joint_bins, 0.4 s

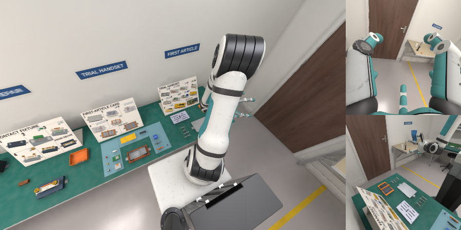R joints 37 24 137 -105 74 -74, 263 -444 443, -30 -94 -18, -76 34 -55, 140, tips 0 -78 147, 74 -24 147, 46 63 147, -46 63 147, -74 -24 147. Torso joints 888. Base. Camera 7 155 1024, 52 -24 -82, -41 -91 0

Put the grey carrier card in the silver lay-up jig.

115 128 119 153 110 175 181 128 134 128 118 131 128 121 119 128 135 119 128 138 131 128 128 128 128 128
